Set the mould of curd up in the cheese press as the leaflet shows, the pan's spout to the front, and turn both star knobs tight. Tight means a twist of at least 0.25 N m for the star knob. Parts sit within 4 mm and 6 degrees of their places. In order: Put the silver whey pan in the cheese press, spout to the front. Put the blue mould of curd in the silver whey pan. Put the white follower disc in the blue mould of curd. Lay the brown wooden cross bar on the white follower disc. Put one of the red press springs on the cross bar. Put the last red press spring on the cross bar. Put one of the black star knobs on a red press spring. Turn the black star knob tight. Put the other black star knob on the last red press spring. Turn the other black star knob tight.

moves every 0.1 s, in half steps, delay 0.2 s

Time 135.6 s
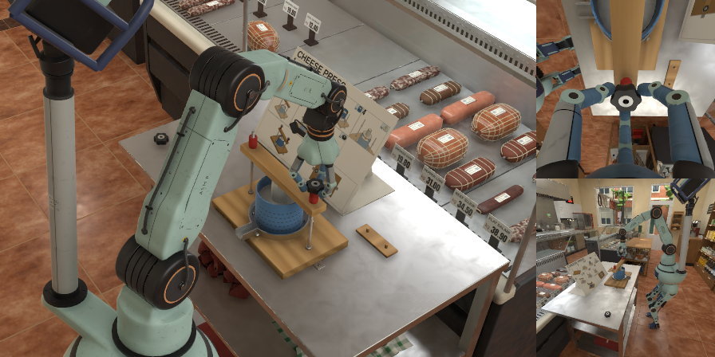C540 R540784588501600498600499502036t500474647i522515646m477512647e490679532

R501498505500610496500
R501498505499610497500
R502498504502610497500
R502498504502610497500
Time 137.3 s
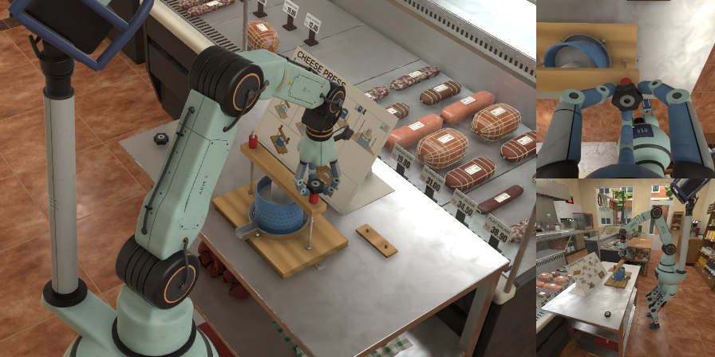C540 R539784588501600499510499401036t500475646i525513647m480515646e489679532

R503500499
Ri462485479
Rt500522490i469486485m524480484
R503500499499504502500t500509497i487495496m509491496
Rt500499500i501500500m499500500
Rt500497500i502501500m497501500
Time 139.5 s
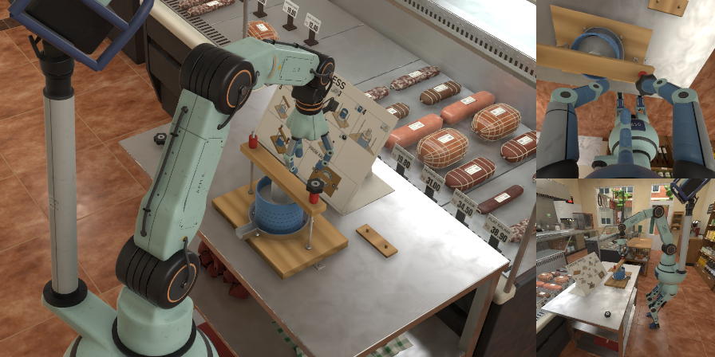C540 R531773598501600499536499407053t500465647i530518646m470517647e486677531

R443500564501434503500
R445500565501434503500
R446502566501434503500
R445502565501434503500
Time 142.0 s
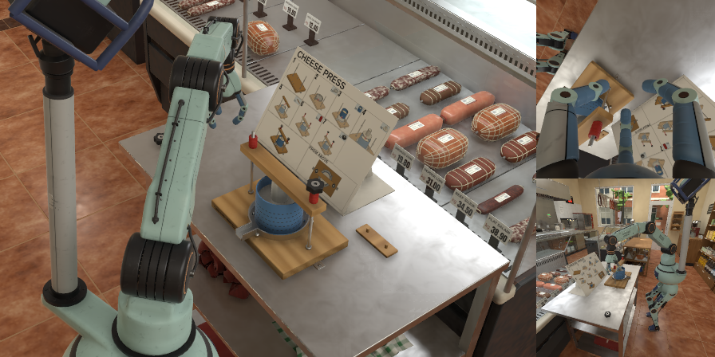C540 R481788658500600500563500577054t500465647i530518646m470518647e472709575

B511530518
B512533520
B513534520
B513535520
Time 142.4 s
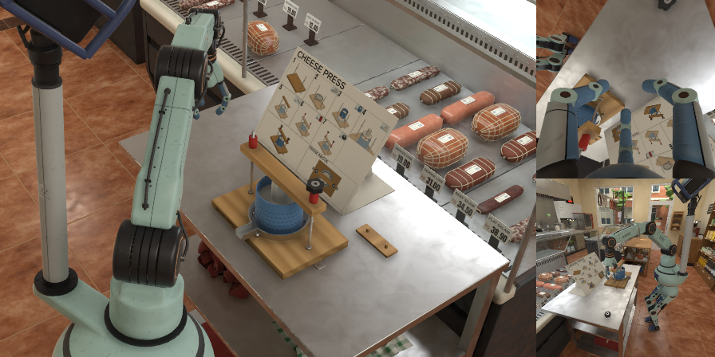C540 R468789669500600500560500580054t500465647i530518646m470518647e462709585

B513534520
B512533520
B511529518
B510525515
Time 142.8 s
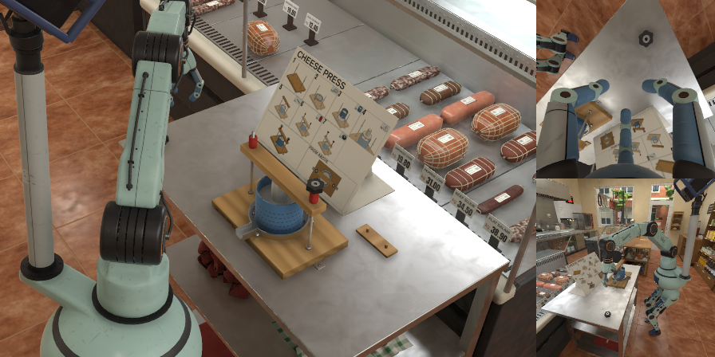C540 R449789683500600500555500584054t500465647i530518646m470518647e448709598

B508521512
B505515508
B503509505
hold
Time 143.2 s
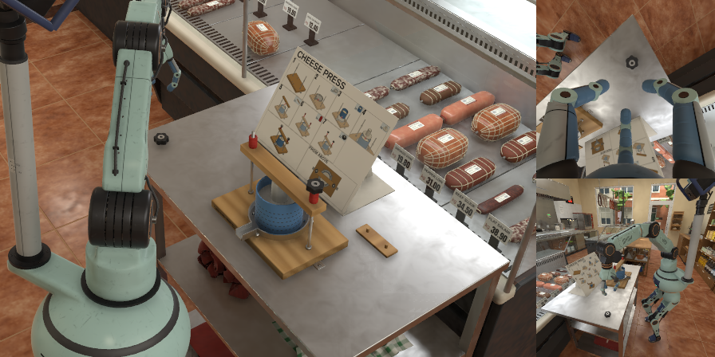C540 R434789693500600500551500586054t500465647i530518646m470518647e438709608

hold
R504518501500492500500 B500500500
R505540504500480500500
R506560505500470500500
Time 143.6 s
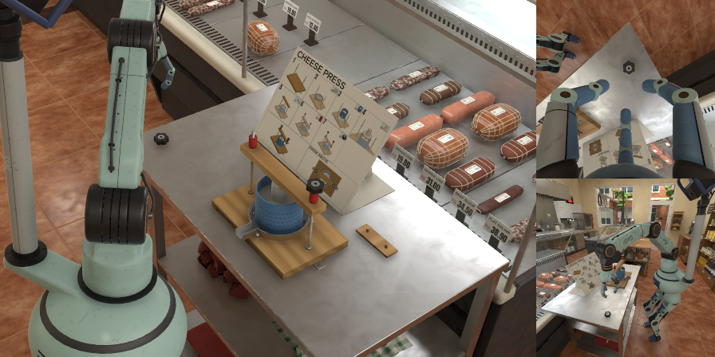C540 R431789694500600500550500587054t500465647i530518646m470518647e435709610

R510572506502464501500
R513582506502460501500
R512584508500458500500
R511584509500458500500
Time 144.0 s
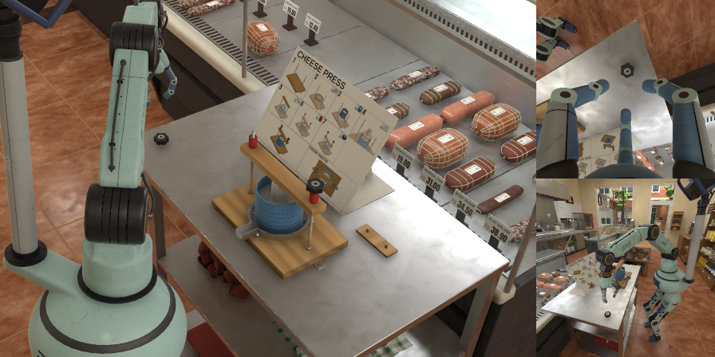C540 R432801696500600500531500595054t500465647i530518646m470518647e436713613

R509576508502462501500
R509558505502470501500
R506540502500480500500
R503520503
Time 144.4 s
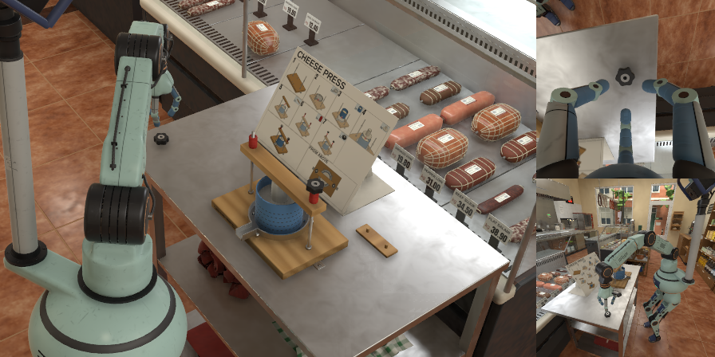C540 R434819697500600500501500600054t500465647i530518646m470518647e437722618

R500506500500498500500
R500498500
hold
R500502500
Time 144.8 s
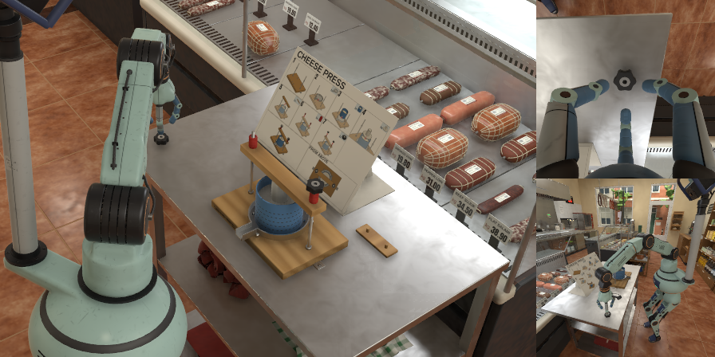C540 R435824698500600500491500600054t500465647i530518646m470518647e437726619

R500518497
R500534497
R500542497
R500546497
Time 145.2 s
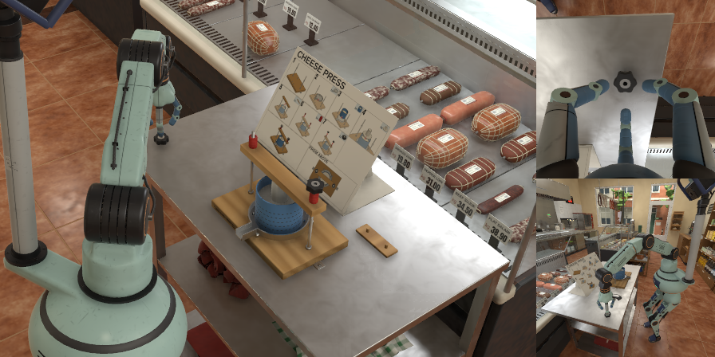C540 R435827697500600500492500600054t500465647i530518646m470518647e437726619

R500542500
R500536500
R500520500
hold
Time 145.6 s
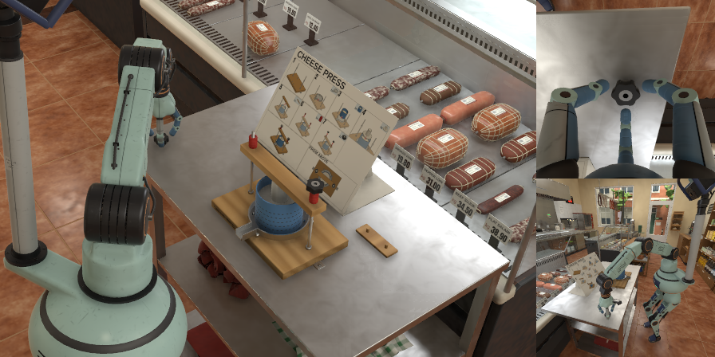C540 R435836697500600499492500600054t500465647i530518646m470518647e437732621

hold
Rt500505500i496497500m505497500
hold
Rt500505500
Rt500505500i496498500m505497500
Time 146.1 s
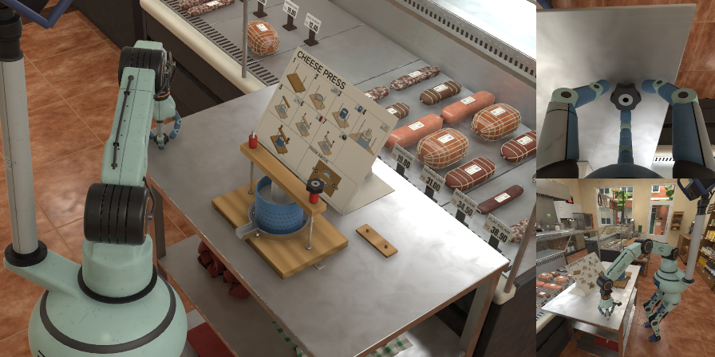C540 R435837697500600500492500600049t500467647i529517646m472516647e437733622

Rt500505500i496498500m505497500
Rt500505500i496498500m505497500
Rt500504499i495497499m505497498
Rt500512495i485491494m515491493
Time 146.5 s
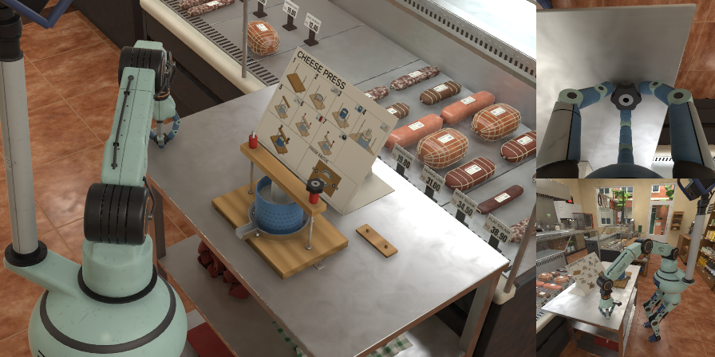C540 R435837697500600500492500600040t500472647i525515647m477514647e437733622

Rt500520491i476486487m525486486
Rt500522490i473485485m527484484
Rt500521490
hold
hold
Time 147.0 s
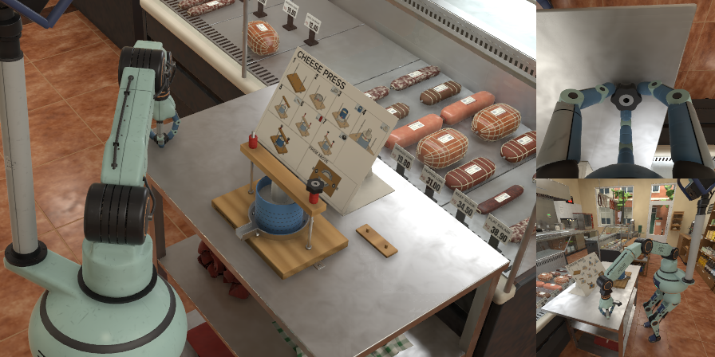C540 R435837697500600500492500600036t500474646i524514646m478513646e437733622

R500480500
R503458497500498500500
R513442488500490500500
R525438477500480500500
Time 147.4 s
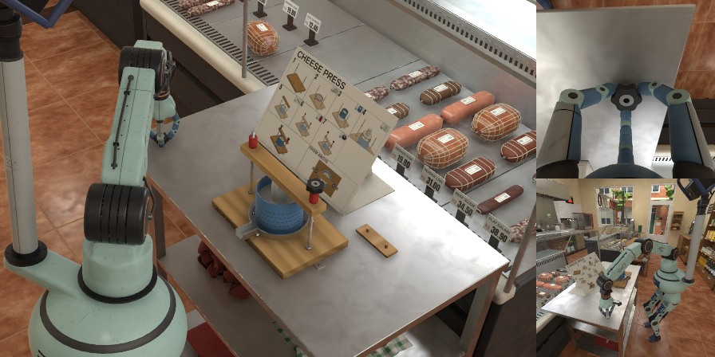C540 R435836697500600500492500600036t500475646i523514646m478513646e437732621

R539432467500472500500
R548426460500464500500
R552424455497462500500
R552426455497460500500
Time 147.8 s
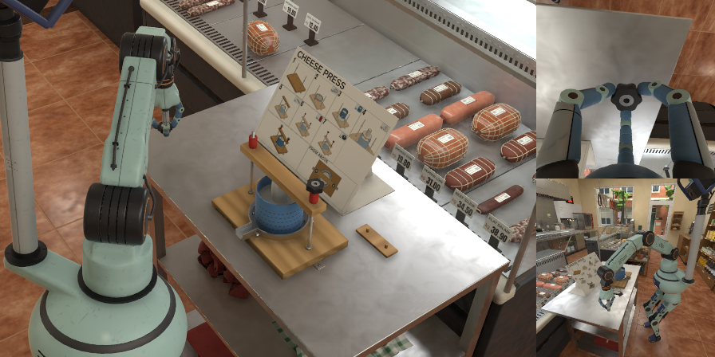C540 R440823693500600500478499598036t500475646i523514646m478513646e440719616

R555430455498458499500
R555434452498454499500
R557440449497450500500
R561444447497446500500
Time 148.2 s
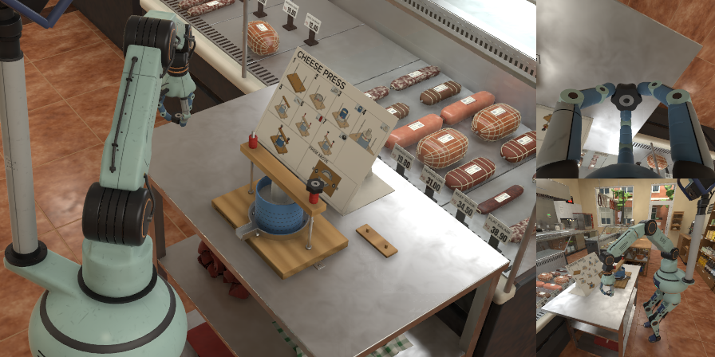C540 R452807683500600501450500586036t500475646i523514646m478513646e446704606

R566448446497442500500
R567454444497440500500
R567456441498438499500
R568456440498436499500
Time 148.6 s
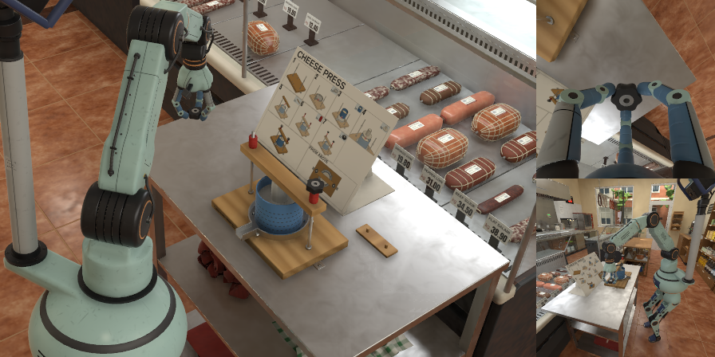C540 R465794671500600500420500559036t500475646i523514646m478513646e451693595

R569456441497436500500
R569456441497436500500
R568456443500436500500t500520491i474484485m526485484
R565456443500438500500
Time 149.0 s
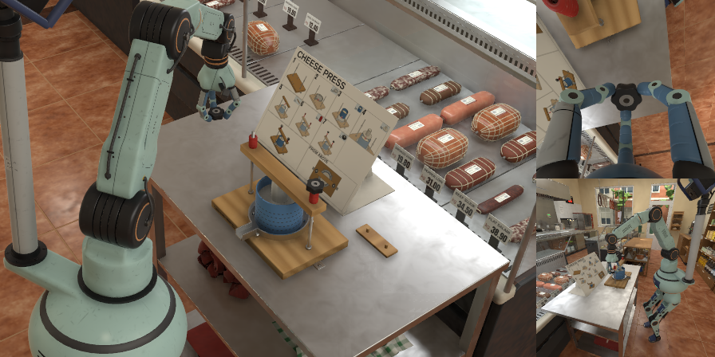C540 R480785658501600500401501516036t500475646i523514646m478513646e455685584

R564458444497440500500
R561462447498442499500
R549470458498454499500
R536480470498468499500
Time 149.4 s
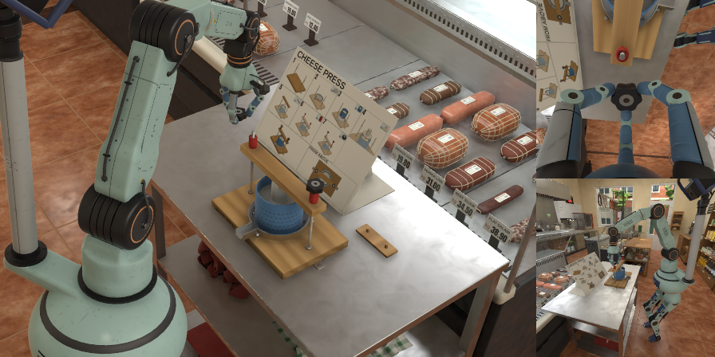C540 R494775645501600500405501469036t500475646i524514646m479513646e457680574

R519492484498482499500
hold
hold
hold
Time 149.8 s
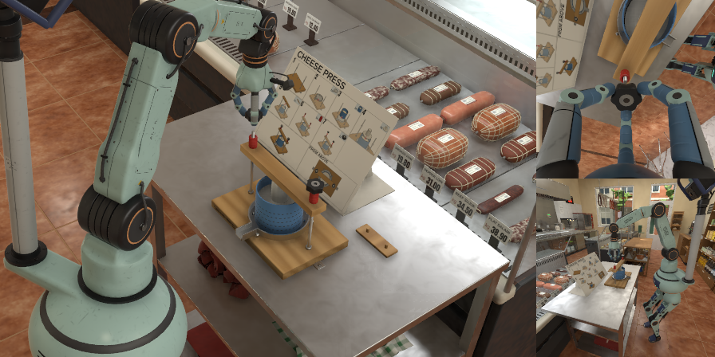C540 R502771638501600500416501446036t500475646i524514646m479513646e458678569

R500512503
R499524504
R499530504498500499500
R499530504
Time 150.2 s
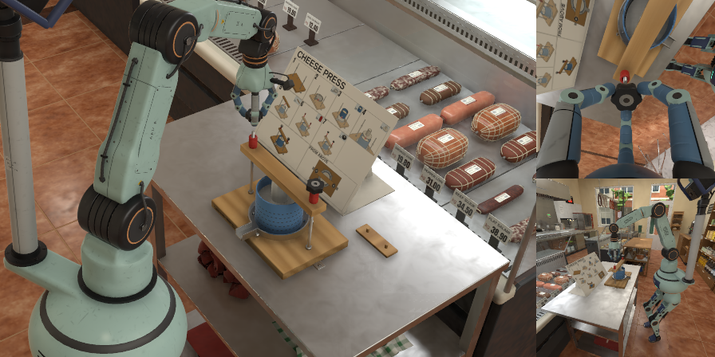C540 R502771638502600500416501446036t500475646i524514646m479513646e458678570

R497524503
R499518502
hold
hold
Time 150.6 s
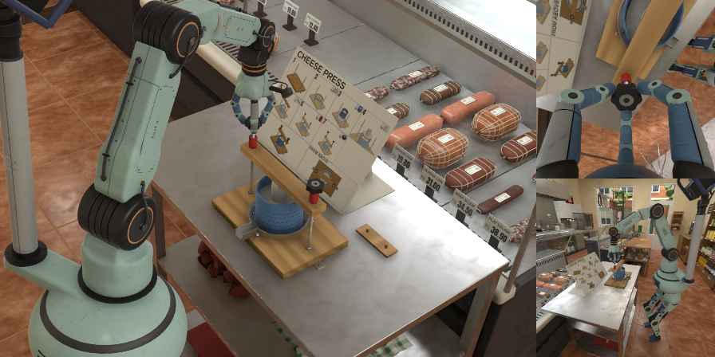C540 R502778639502600499416501446036t500475646i524514646m479513646e459680572

R500500500
Rm525484486
R500502500
R500504500
R500508500
R500510500
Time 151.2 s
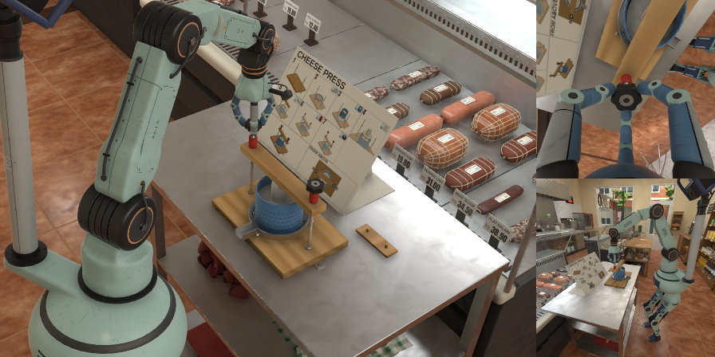C540 R502779639502600499416501446036t500475646i524514646m478513646e460680573

R500510500
R500512500500502500500
R499496502500500500500
hold
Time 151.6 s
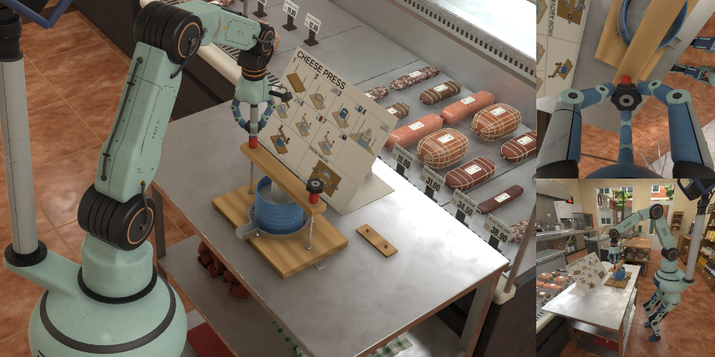C540 R502780639502600499416501446036t500475646i524514646m478513646e460680573

hold
hold
hold
hold
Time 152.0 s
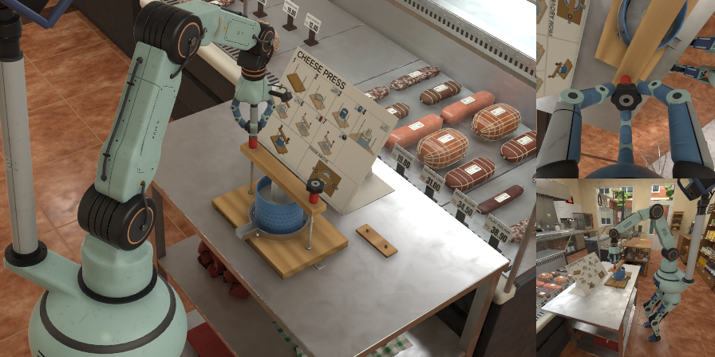C540 R502780639502600499416501446036t500475646i524514646m478513646e460680573

hold
R499502502500502500500
hold
R499504502i473485484
R499504502
hold
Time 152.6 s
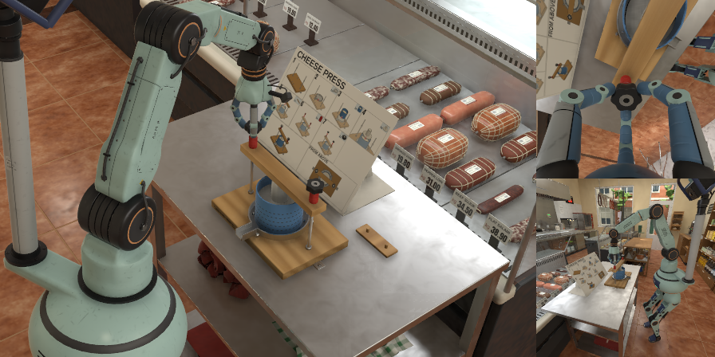C540 R502780639502600499416501446036t500475646i524514646m478513646e460680573

hold
R499502502
hold
hold
R499502502
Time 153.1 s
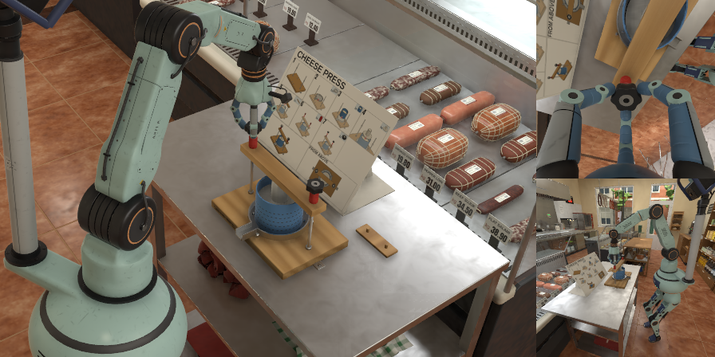C540 R502781639502600499416501446036t500475646i524514646m478513646e460680573

hold
hold
R499502502
hold
hold
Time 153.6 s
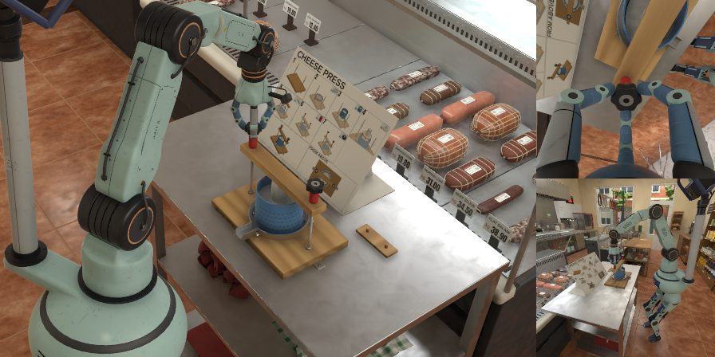C540 R502781639502600499416501446036t500475646i524514646m478513646e460680574

hold
R499502502
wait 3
R499504502
hold
R500504500
hold
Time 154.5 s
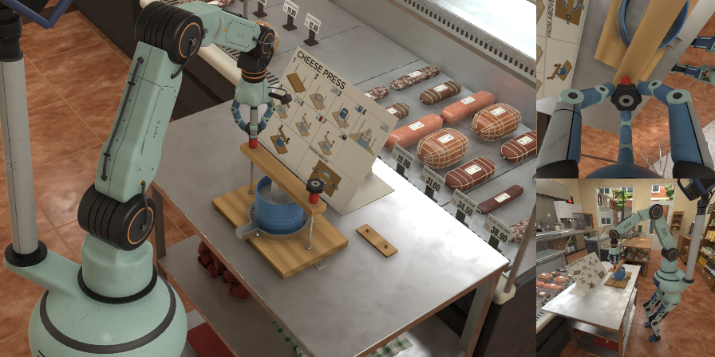C540 R502782639502600499416501446036t500475646i524514646m478513646e460680574

R500502500
hold
R499502502
R499502502
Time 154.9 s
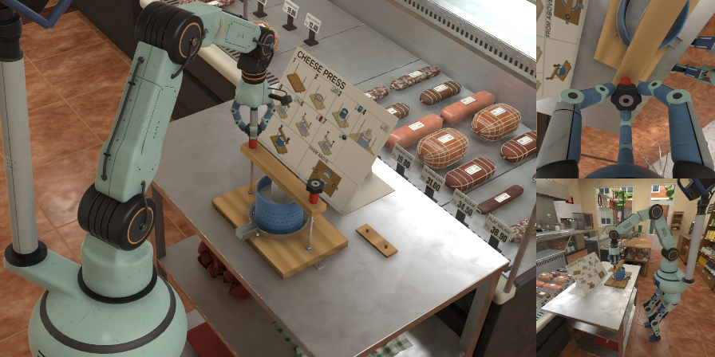C540 R502783638502600499416501446036t500474646i523514646m478513646e460681574

R500504500503500500500
R500506500504500501500
R500506500504500501500
R500504500503500503500
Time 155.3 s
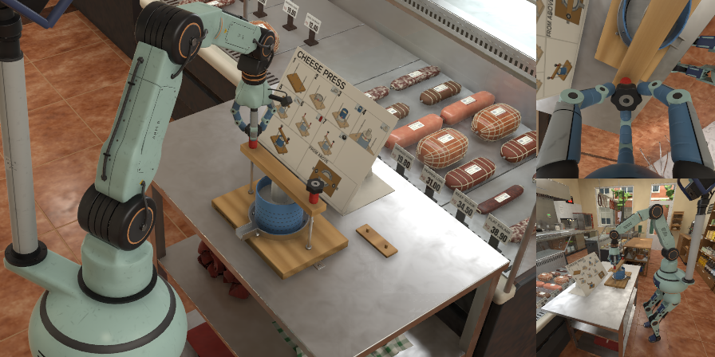C540 R502783638502600501416502446036t500474646i523514646m478513646e460680573

R500504500503500503500
hold
hold
hold
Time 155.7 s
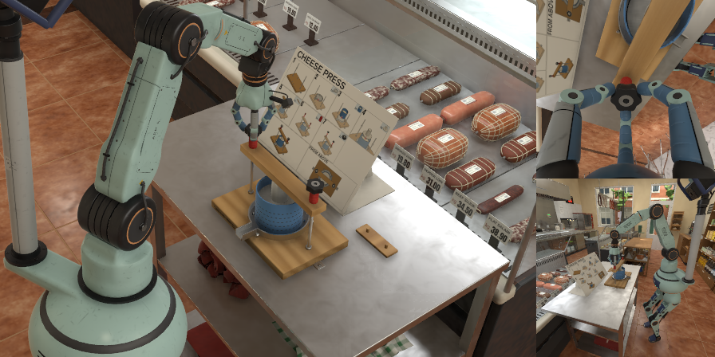C540 R502783638501600503416502446036t500474646i523514646m478513646e460680572

R500502500
hold
R500504500
hold
hold
R500500500i474485486m526485485
hold
hold
R499498502
hold
R499502502
hold
R500504500
R500506500
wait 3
R500502503
hold
R502500501
R502498501
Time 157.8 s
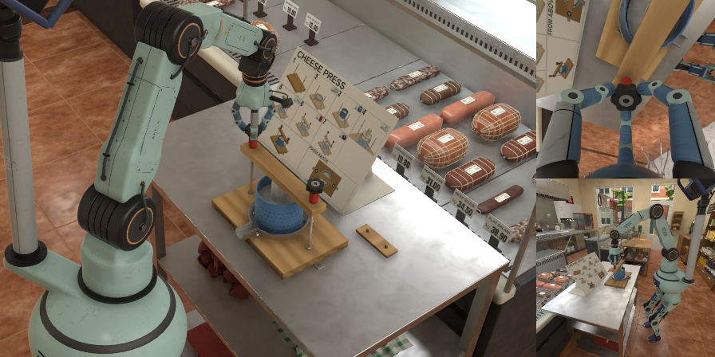C540 R502783638501600503416502446036t500475646i523514646m478513646e460680572

hold
R502500501
R502502501
R500504500
hold
R502504501
R503502500
R503500497
R501502498
hold
R500504500
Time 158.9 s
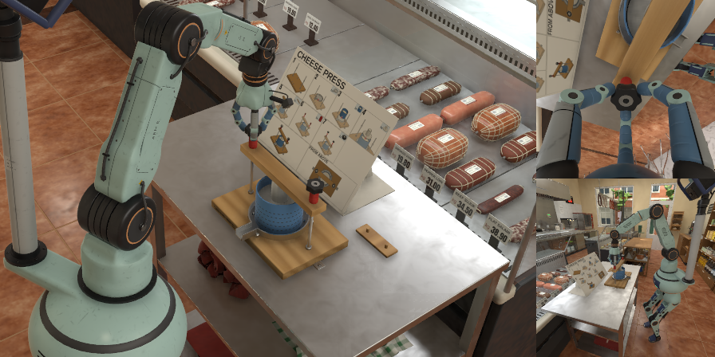C540 R502783638501600503416502446036t500475646i523514646m478513646e460680572

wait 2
R500504497
R498502496
Ri475484486m527486485
R498498496
R497498497
R497500500
R497502500
hold
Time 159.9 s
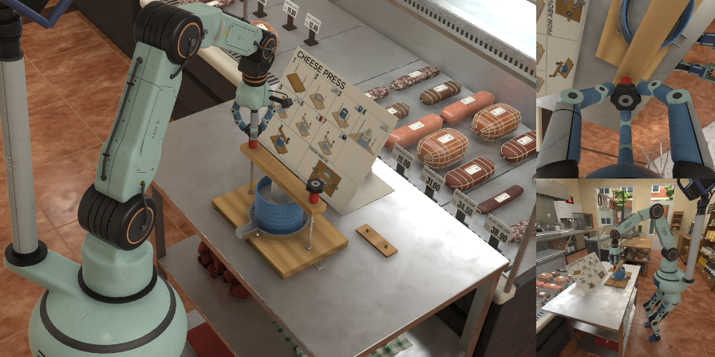C540 R502783638501600503416503446036t500474646i523513646m478513646e460679572

R498504499
hold
R496504499
R496502499
R497500500
R499502502
hold
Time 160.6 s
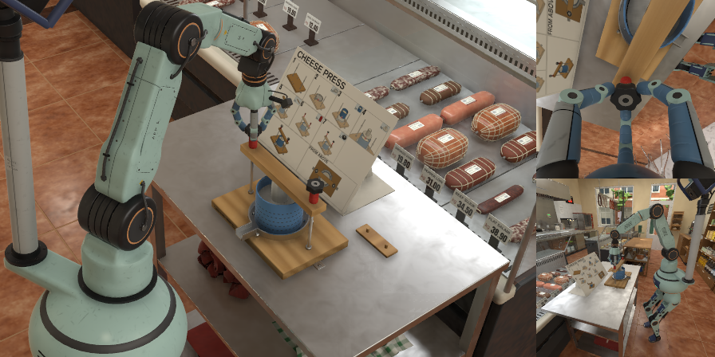C540 R502783638501600503416503447036t500474646i524513646m479513646e460679572

R500504500
hold
R499504502
R497502503
hold
R502502501i474486486m525485485
hold
R502504501
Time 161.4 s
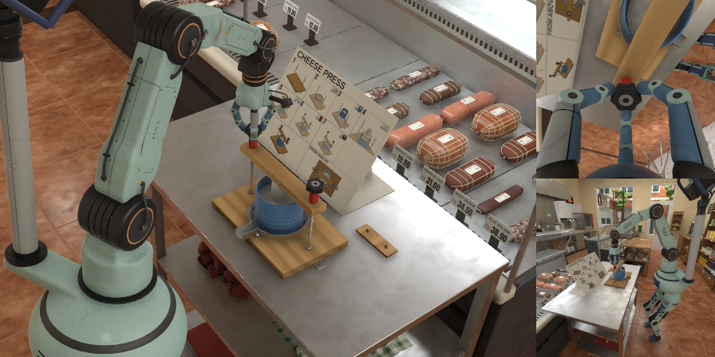C540 R502783638501600503416502447036t500474646i524513646m479513646e460680572

R500504500
R500506500
R502504504
R502502504
R502500504
R503498505
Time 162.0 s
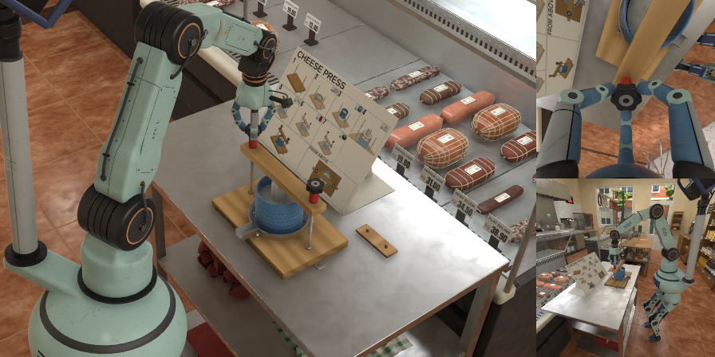C540 R502783639501600503416502446036t500474646i524513646m479513646e460680572

R503498503
R502500501
R502502501
R502504501
R500504500
R502504501
R504504501
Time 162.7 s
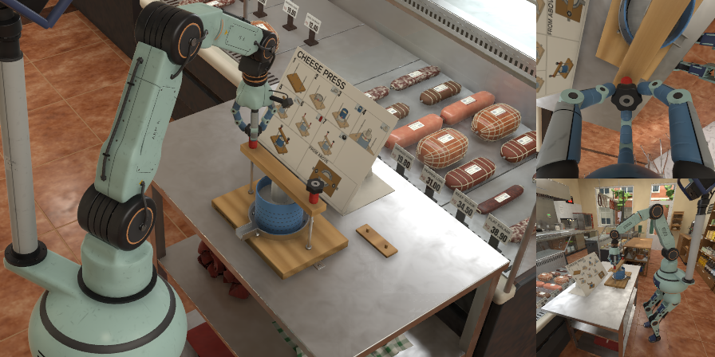C540 R502783639501600503416502446036t500475646i524514646m479514646e460680572

R504500501
R502500501
R500502500
R500504500
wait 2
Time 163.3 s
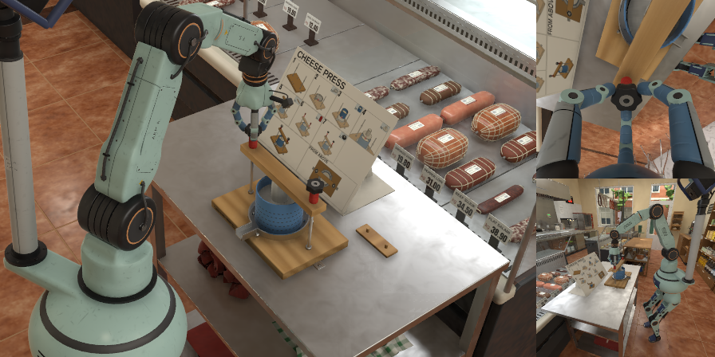C540 R502783639501600503416502446036t500475646i524514646m479514646e460680572

R503504500
R505502497
R507500498
R505498497
R503498497
R500500497
R500502497
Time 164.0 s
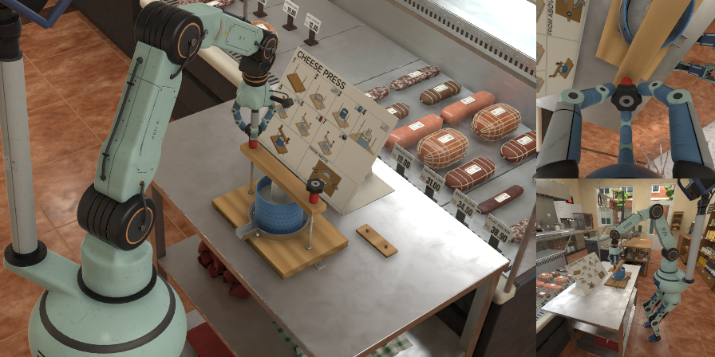C540 R502783638501600503416502446036t500475646i523514646m478514646e460680572

hold
R501504498
hold
R501504496
R502502494
R501500496
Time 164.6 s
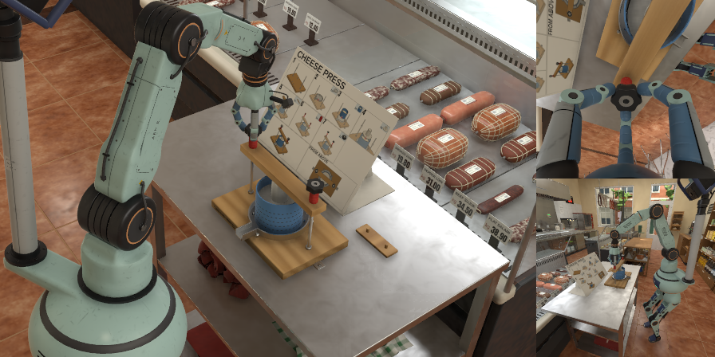C540 R502783638501600504416503446036t500475646i523514645m478513646e460680572

R498502499
hold
hold
R500504500
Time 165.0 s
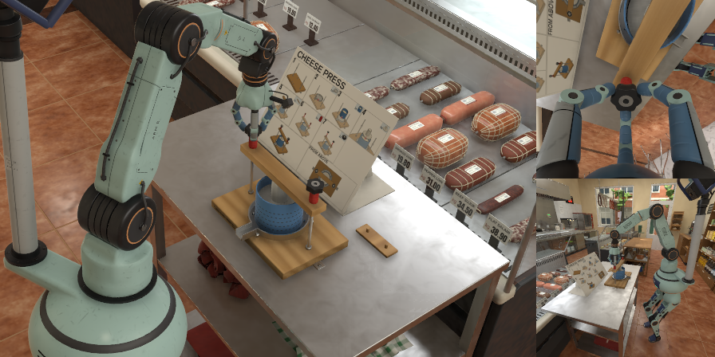C540 R502783638501600504416503446036t500475646i523514645m478513646e460680572

R500504497
R497502495
R498500493
hold
R495498496
Ri476486487m527486484
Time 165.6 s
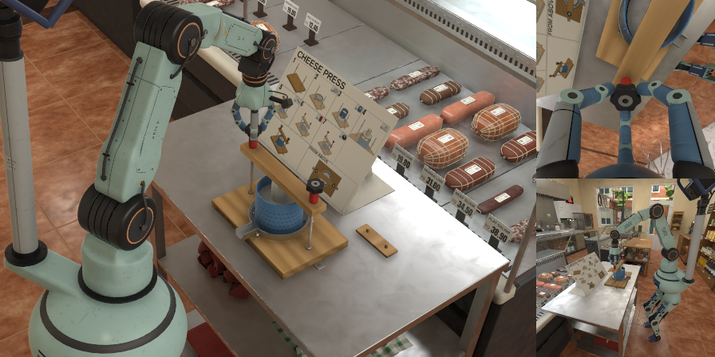C540 R502783638501600504416503446036t500474646i523513645m477512646e460679572

R497500497
R497502500
R498504499
R498504499
R497504497
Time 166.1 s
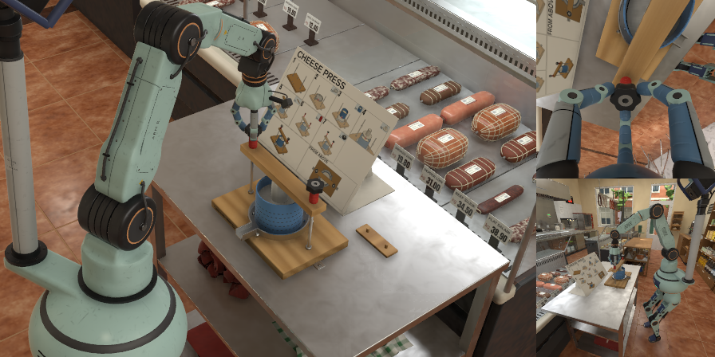C540 R502783638501600504416503446036t500474646i523513645m478512646e460679572

R495502496
R494500498
R497502500
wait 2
R499504502
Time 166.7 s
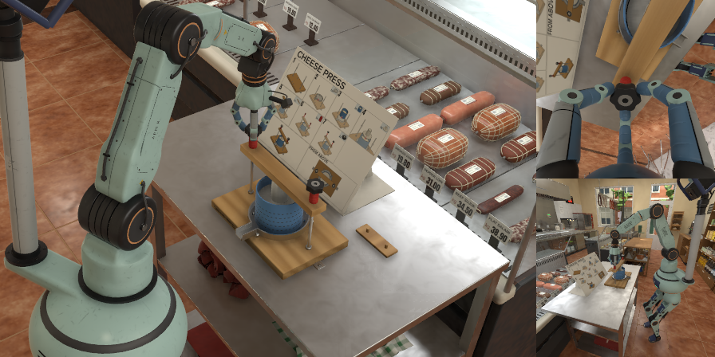C540 R502783638501600503416503447036t500473646i523513645m478512646e460679572

hold
R497502500
R496502502
R497502500
Rt500522490m526487486
R500504500
hold
R497504500
R496502502
